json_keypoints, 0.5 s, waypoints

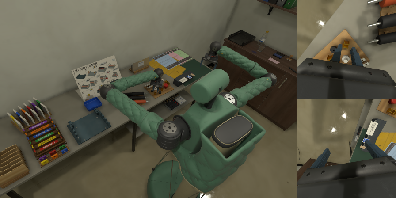R 490 -551 1108, 0 0 -100, 83 56 0, 110. L 661 -133 864, 0 0 -100, 76 65 0, 29. Base. Camera -277 705 2052, 53 -44 -72, -55 -83 9
{"right": {"points": [490.2, -551.0, 1228.2, 435.7, -586.9, 1108.3, 543.8, -514.6, 1108.0]}, "left": {"points": [661.3, -133.0, 983.6, 680.0, -116.9, 863.7, 642.9, -148.3, 863.5]}, "base": [0.0, 0.0, 0.000]}

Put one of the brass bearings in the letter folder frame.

{"right": {"points": [489.2, -550.7, 1228.6, 434.7, -586.6, 1108.8, 542.7, -514.3, 1108.5]}, "left": {"points": [662.6, -134.2, 951.8, 680.0, -118.9, 831.6, 643.1, -150.5, 832.0]}, "base": [-0.1, 0.0, 0.000]}
